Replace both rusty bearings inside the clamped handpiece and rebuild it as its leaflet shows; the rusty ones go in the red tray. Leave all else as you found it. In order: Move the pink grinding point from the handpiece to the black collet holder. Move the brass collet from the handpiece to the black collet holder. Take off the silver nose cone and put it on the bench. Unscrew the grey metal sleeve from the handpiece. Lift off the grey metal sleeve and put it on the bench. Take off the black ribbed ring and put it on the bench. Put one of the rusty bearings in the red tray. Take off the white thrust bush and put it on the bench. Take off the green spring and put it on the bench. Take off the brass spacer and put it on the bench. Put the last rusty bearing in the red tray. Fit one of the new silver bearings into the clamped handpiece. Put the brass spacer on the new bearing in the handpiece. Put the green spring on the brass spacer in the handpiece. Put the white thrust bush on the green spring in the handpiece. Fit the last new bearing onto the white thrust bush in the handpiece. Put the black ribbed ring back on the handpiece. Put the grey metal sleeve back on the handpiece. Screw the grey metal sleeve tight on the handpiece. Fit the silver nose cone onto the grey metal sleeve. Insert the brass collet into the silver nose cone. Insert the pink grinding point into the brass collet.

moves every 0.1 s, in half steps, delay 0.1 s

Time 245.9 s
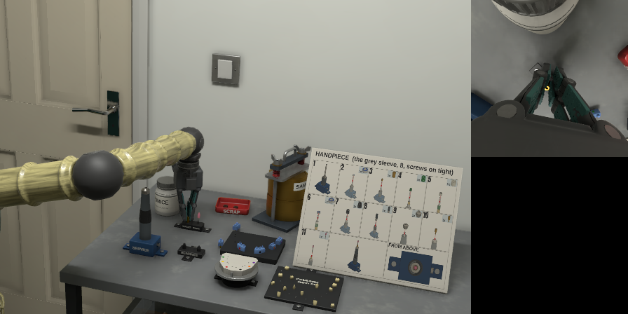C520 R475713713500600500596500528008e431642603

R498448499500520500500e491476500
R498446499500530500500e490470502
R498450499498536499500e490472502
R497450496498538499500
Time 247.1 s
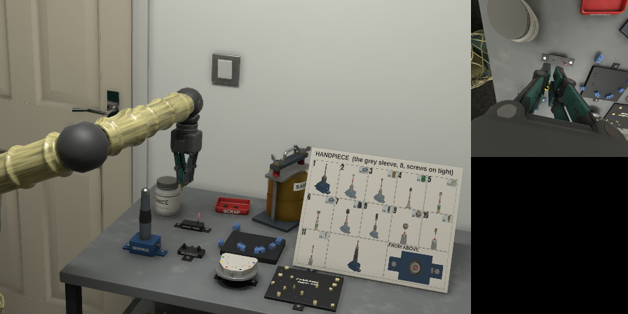C520 R473682708499600499591500459008e423624600

R489458477498538499500e479478483
R488460474500538500500e478476480
R487462473500538500500e477474479
R484464470497538501500e475476479
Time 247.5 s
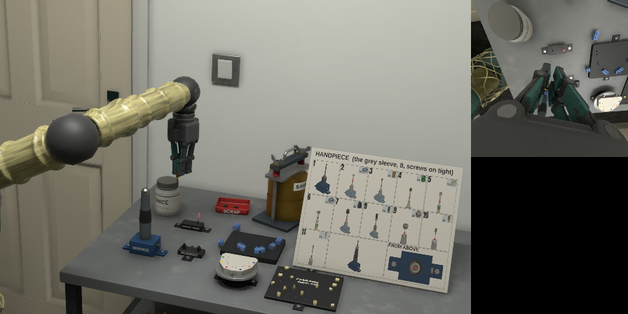C520 R471673703500600499576500435008e418618596

R485466468497538501500e474478476
R485468468500538500500e473480473
R484470465500538500500e471480472
R481474462498538499500e472484471
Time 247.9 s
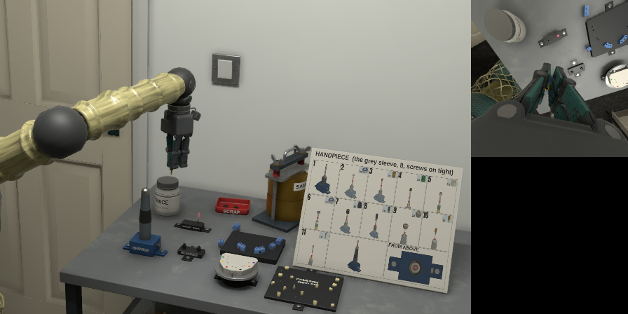C520 R468666696499600499554499416008e412613591

R481476462498538499500
R481478462497538501500
R482480460499538502500
R480484459500538500500e470492465
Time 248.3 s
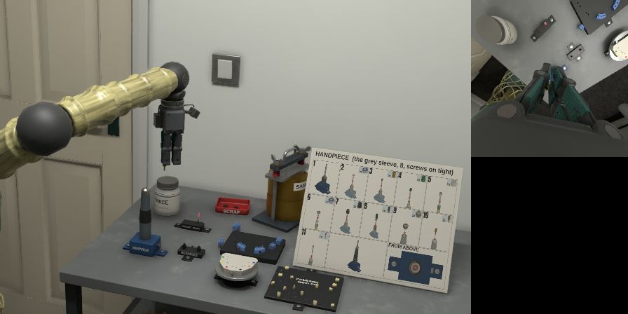C520 R464661688499600498528499404008e406610584

R481488457498538499500e470496462
R481490457498538499500e470494465
R479492456497538501500e469494464
R479494456498538499500e467496463
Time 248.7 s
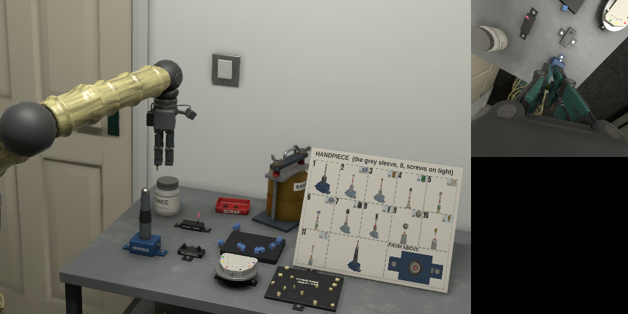C520 R460658679499600498500498400008e400608577

R479500456500538500500
R481506457500538500500
R483512462497536501500
R487516476498528499500
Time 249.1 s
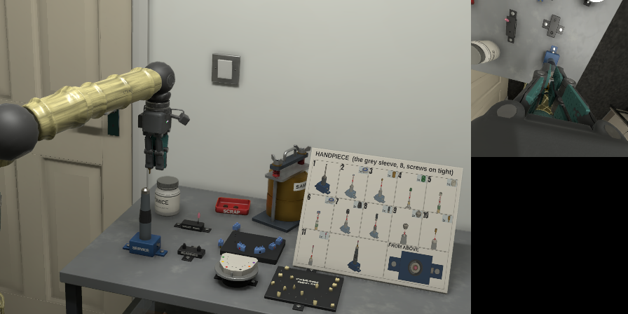C520 R456658669499600498472498404008e393608569

R494518490500516500500e495508488
R499512497500508500500e503508495
hold
R499500502
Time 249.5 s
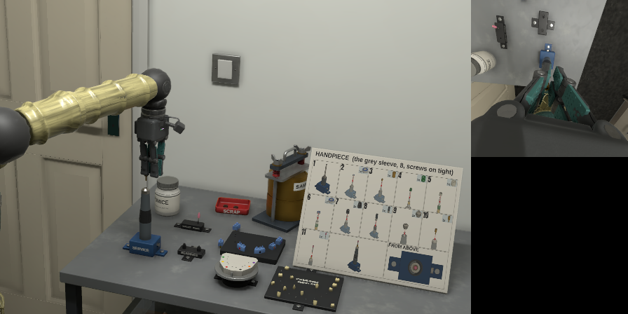C520 R454662665499600498458498409008e390609566

hold
hold
hold
R499512502
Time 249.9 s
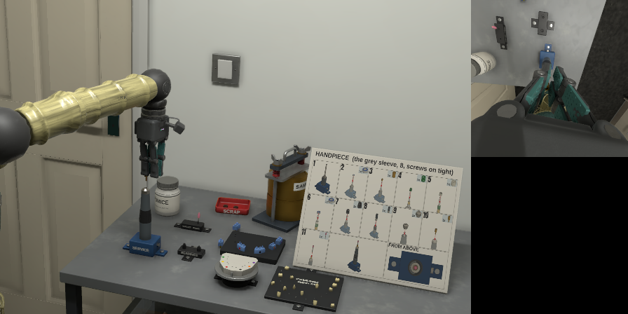C520 R454662665499600498458498409008e390609565

R496522503
R496524503
R499518502
R499514502
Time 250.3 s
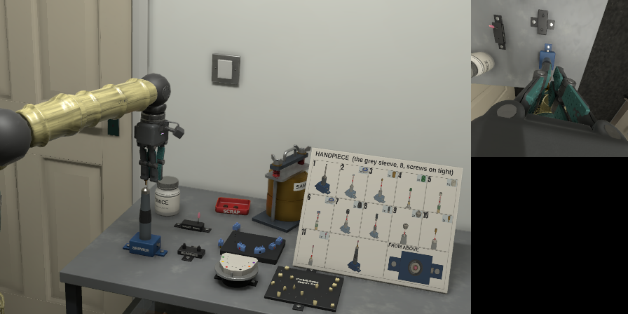C520 R454665666499600498458498409008e391610565

R499512502
R499508502
hold
hold
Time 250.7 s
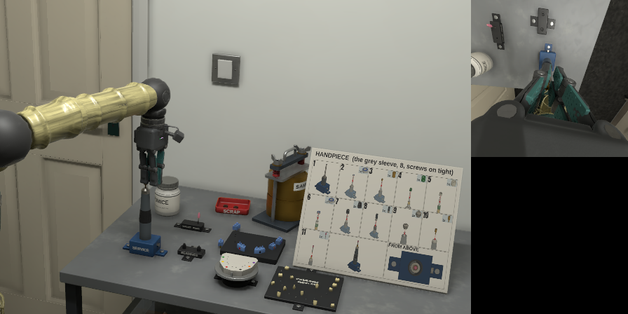C520 R454668666499600498458498409008e391610565

R500510500
R500518500e506512496
R500520500
R500516500
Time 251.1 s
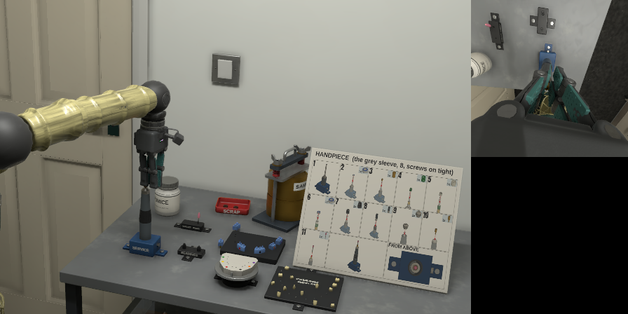C520 R454670666499600498458498409008e392611565

hold
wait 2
R500508500
R500504500498500499513
hold
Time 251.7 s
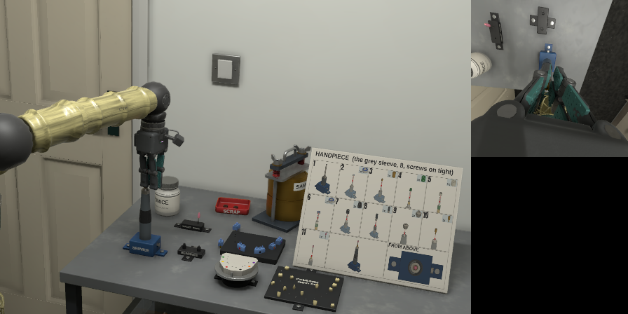C520 R454670666499600498458498409008e392612564

hold
R499498502
R499496502
R499484502
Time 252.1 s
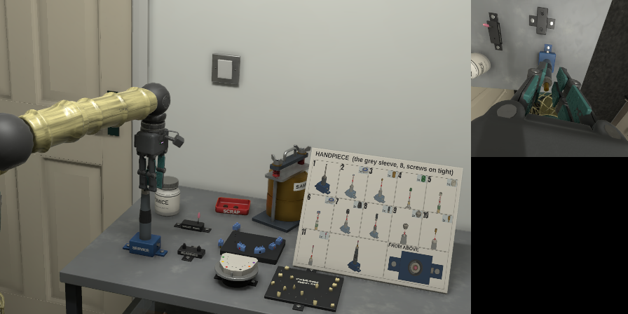C520 R454671666499600498458497409021e392612565

R501472503
R508468511
R518472522
R536482540e529490541
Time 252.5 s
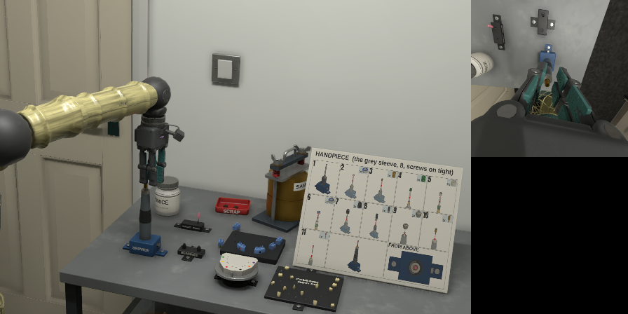C520 R454666666499600498458498409021e391609566

R552492557502500501497
R564506570
R567514576501500498500e554494580
R567526576e556504580
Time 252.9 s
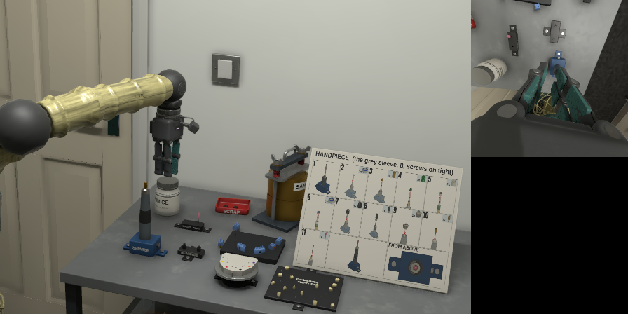C520 R465664677498600498458498409018e399607578

R568538574e556510577
R565550568e551516572
R557562564e548524566
R548574555502500496500e545530554
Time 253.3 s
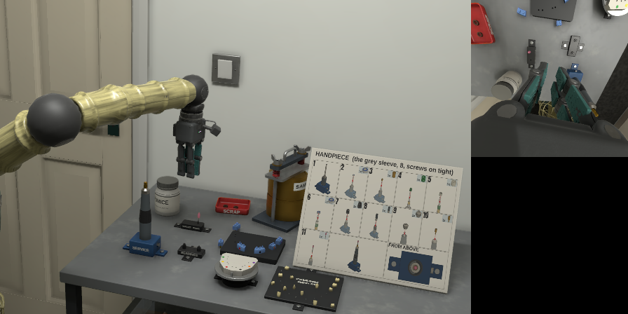C520 R479672693498600498458498409018e411608595

R542584546e541534543
R531588531e534536530
R521584521503500499500e527534518
R511572510e519528507
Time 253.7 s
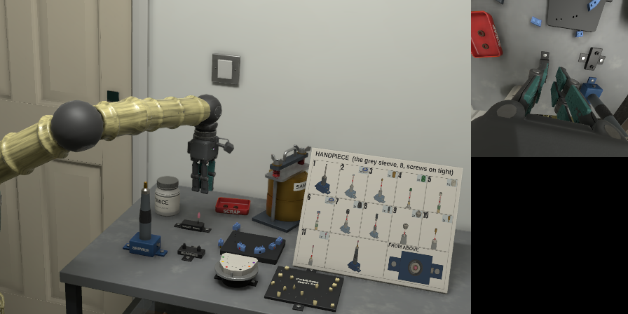C520 R488689703499600499458498409018e420615606

R503558504e512522499
R499542502501500498500e508516497
R499526502e504510497
R500512500
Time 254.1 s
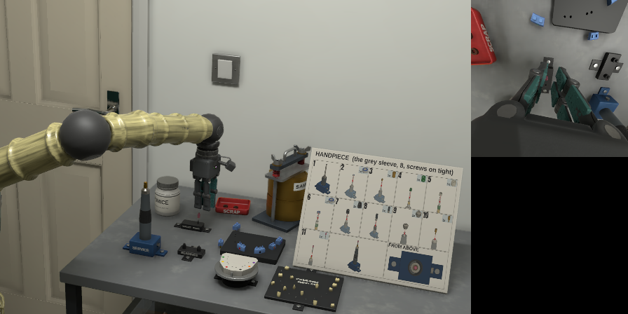C520 R489702704499600499458499409018e423620607

hold
hold
hold
R499510502
R501520503
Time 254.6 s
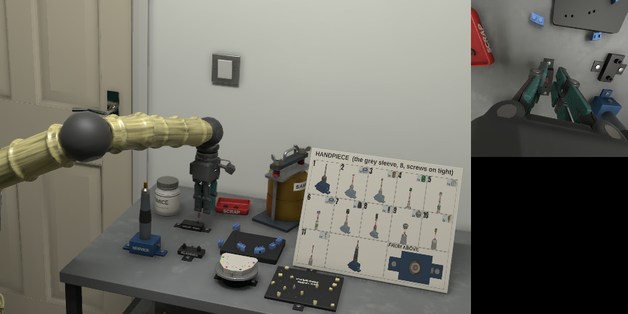C520 R489703704500600500458500409018e424621607

R502528501
R500530500
R497524501
R499516502e506512496
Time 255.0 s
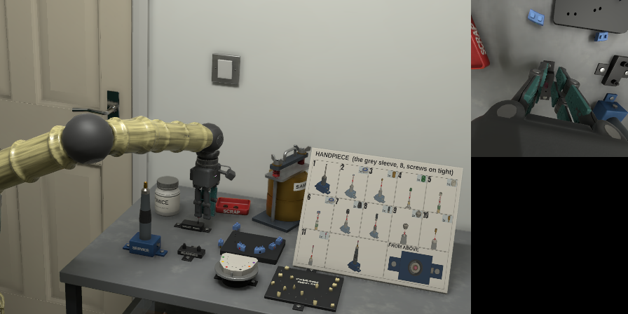C520 R490709704500600500458499409018e425623608

R499508502
hold
hold
R500498500500500500481
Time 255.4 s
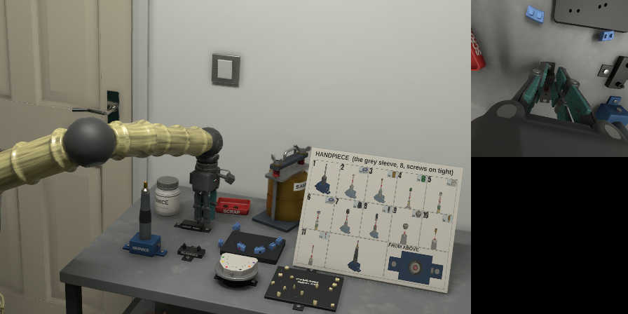C520 R489711705500600500458500409018e426624607

hold
hold
hold
hold
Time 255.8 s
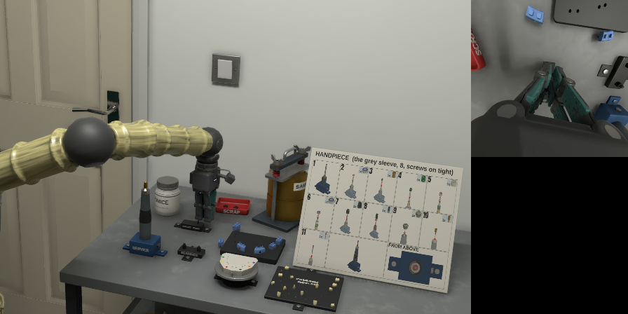C520 R489711705500600500458500409006e426624607

hold
R499484502
R499468502
R499448502
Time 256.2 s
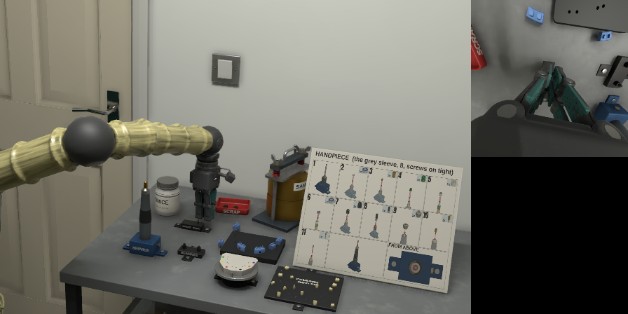C520 R489709704499600499458499409006e425624608

R498434499e485478495
R497416496501500498500e482474491
R493406492e476464490
R486396488e472460488
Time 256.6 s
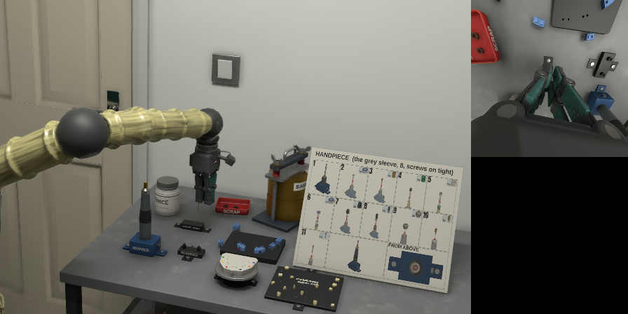C520 R489694704501600500458500409006e422619606

R479396483e469462482
R475400474e466464474
R470404465e462464468
R461412456500500500500e459468457
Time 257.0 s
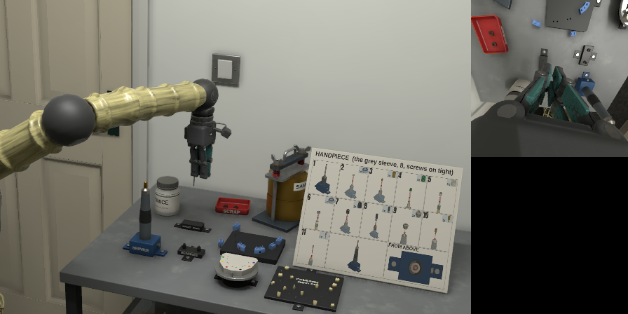C520 R485672699501600500458501409006e415610602

R455418451e455472451
R448428443e451476442
R442438437e449482437
R436450430e447490427
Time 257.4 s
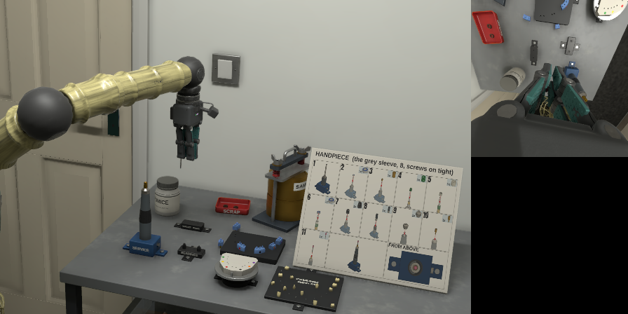C520 R475655688502600501458501409006e406604591

R434462427500500500500e446500424
R437478429e448508425
R443492436e453512432
R454504448e464516442
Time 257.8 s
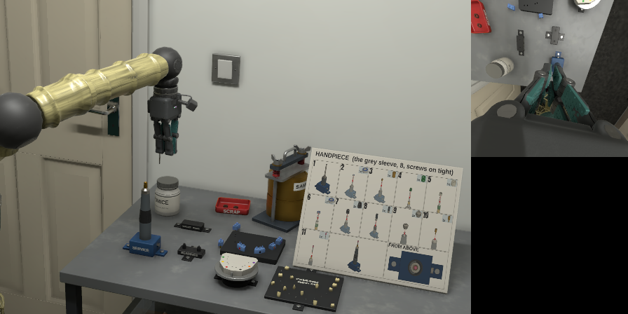C520 R461648673502600501458502409006e394604575

R464512460
R479520479
R492520494
R497514501500500500500
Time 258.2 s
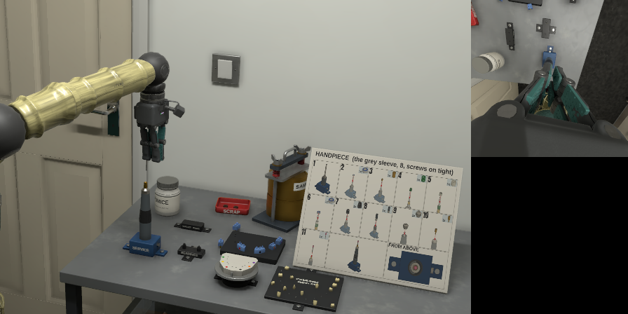C520 R455652665502600501458502409006e388607565

hold
hold
R502498501
R502500501
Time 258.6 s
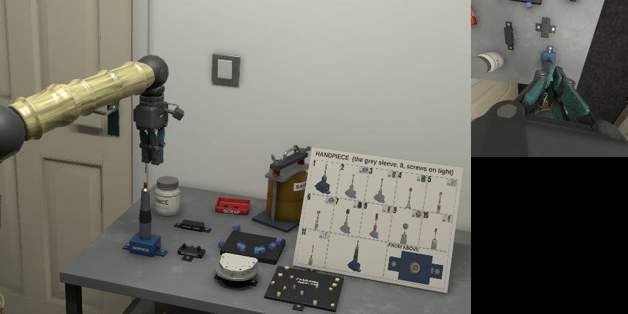C520 R455652665502600501458502409006e388607565

R499510502
R497522501
R499526502
R499524502
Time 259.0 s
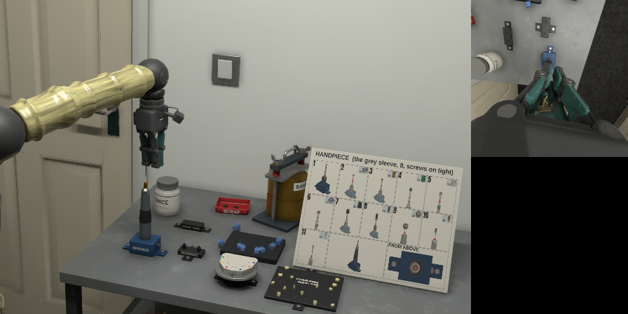C520 R455655665502600501458502409006e388608564

R497518501
R499514502e504510496
R500510500
R500510500
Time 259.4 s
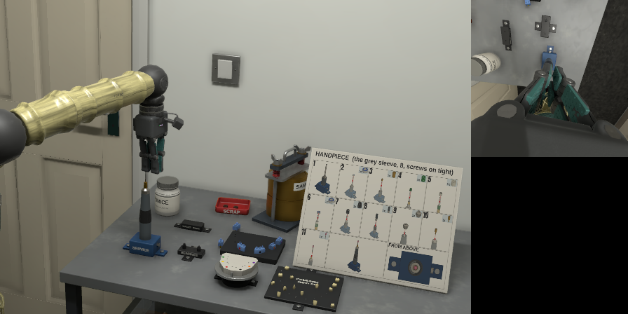C520 R454659665502600501458502409006e389609564

hold
hold
hold
R500508500
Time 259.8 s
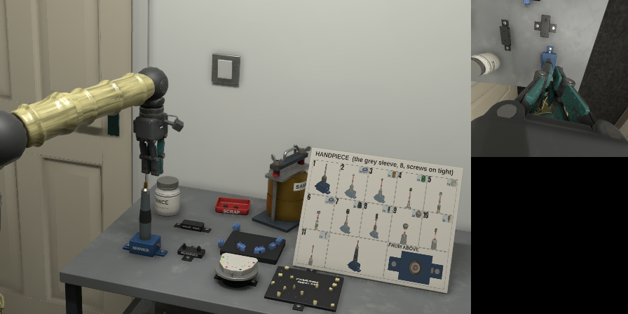C520 R454660665502600501458502409006e389610563

R500516500
R499518502
R501514503
hold
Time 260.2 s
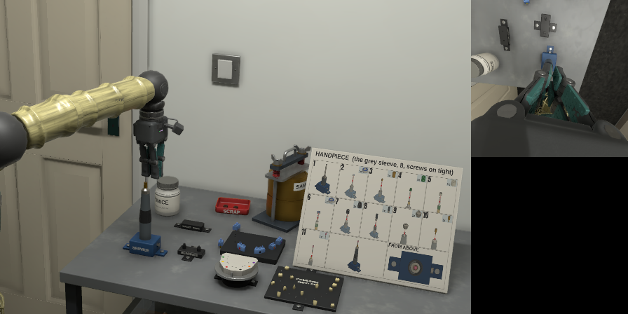C520 R454662665502600501458502409006e389610563

hold
R500508500
hold
hold
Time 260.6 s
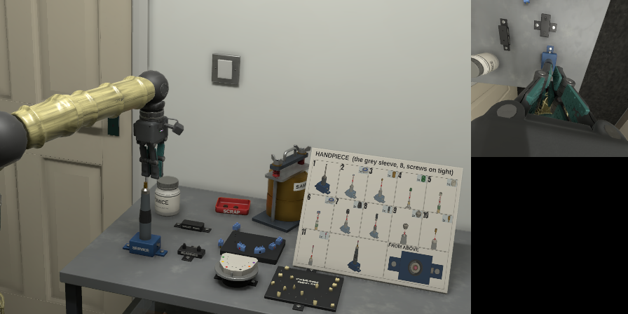C520 R454662665502600502458502409006e389610563

R500506500
R502504501500500500513
R502502501
hold
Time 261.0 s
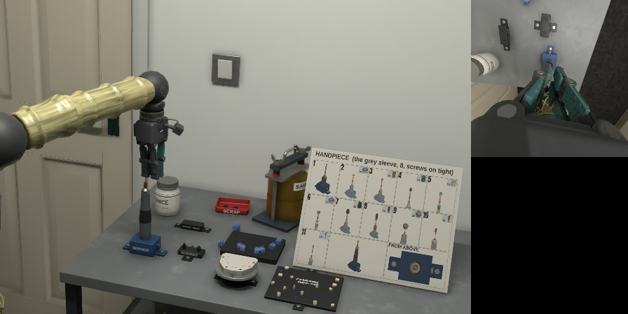C520 R455663665501600502458502409017e389610563

R497498501
R497496501
R499484502
R499466502e498492504
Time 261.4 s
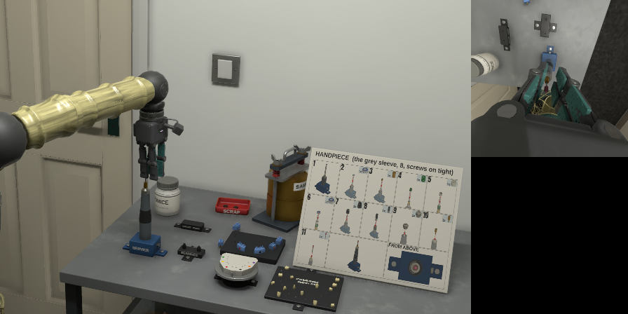C520 R454662665502600502458502409019e389610563

R497446501e496486507
R493434501e491480509
R475420501e480474508
R455414500497500501540e471472504
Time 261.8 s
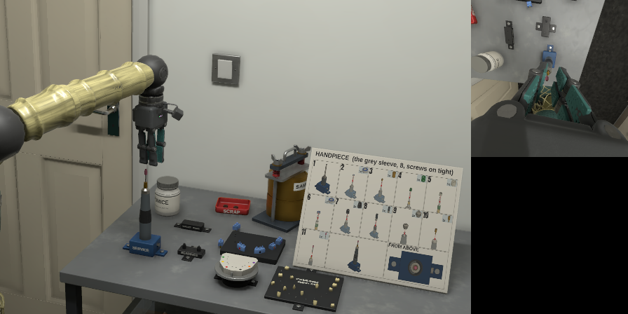C520 R453650665502600502458502409019e388607564

R430424501497500501540e465474494
R412442501499500502540e459480484
R405466497499500502535e458488477
R408484497e461494474
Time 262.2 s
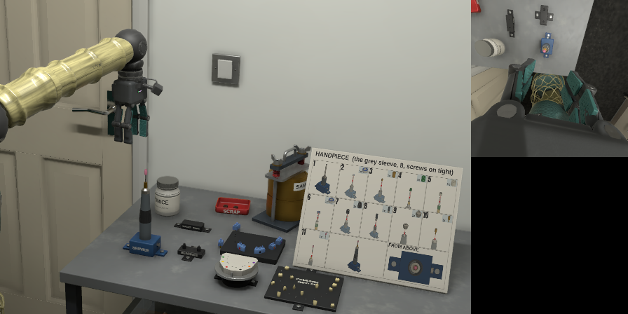C520 R438636665501600501458501409066e380602563

R420500498e470500476
R437510500e480504481
R460516500498500504500
R478518500
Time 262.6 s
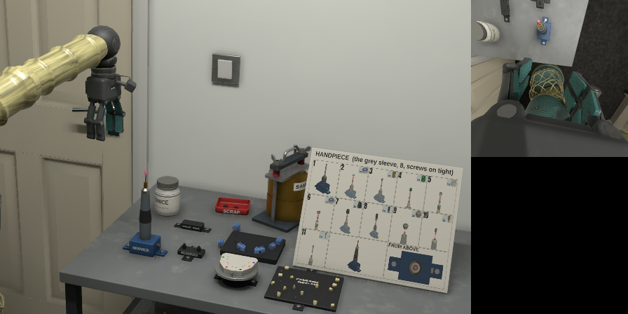C520 R422636664501600500458501409070e373602557

hold
hold
hold
R499502502
hold
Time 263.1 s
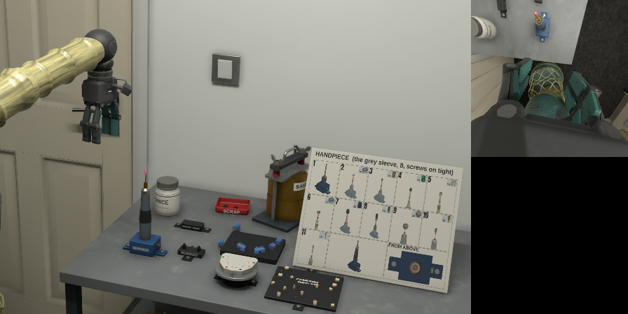C520 R421638664500600500458500409070e373602557

hold
hold
hold
hold
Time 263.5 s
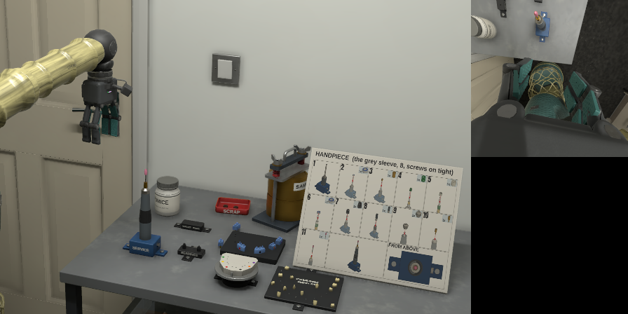C520 R421638664500600500458500409070e373602556

hold
hold
hold
hold
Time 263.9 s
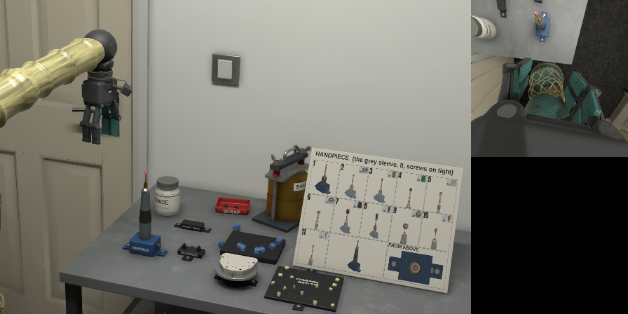C520 R421638664500600500458500409070e373602556

done
